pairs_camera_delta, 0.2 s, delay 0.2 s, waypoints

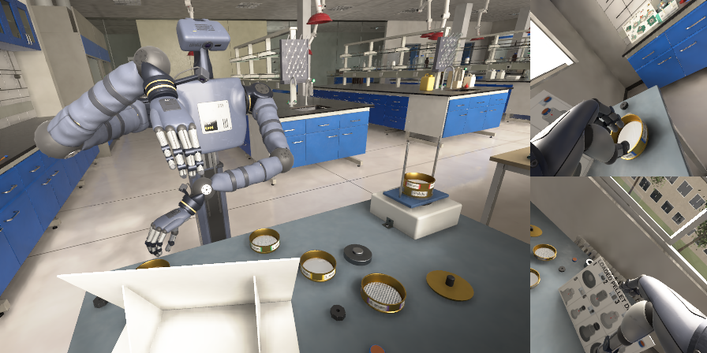R -162 -30 554, 5 92 38, 52 30 -80, 96, tips 15 -12 123, 21 106 124, 4 106 125, -13 107 122, -28 104 102. L -319 222 807, -19 97 16, 72 3 69, 24, tips 15 -27 125, 21 -67 125, 4 -66 125, -12 -67 121, -28 -69 109. Base. Camera 574, -5 -93 -38

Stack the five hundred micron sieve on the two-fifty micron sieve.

R: position x=+0 y=+0 z=+0 | L: position x=+4 y=+41 z=+16 grip=-1 thumb thumb_x=+0 thumb_y=+0 thumb_z=+0 middle middle_x=+0 middle_y=+0 middle_z=+0 ring ring_x=+0 ring_y=-1 ring_z=+0 little little_x=+0 little_y=+0 little_z=+0
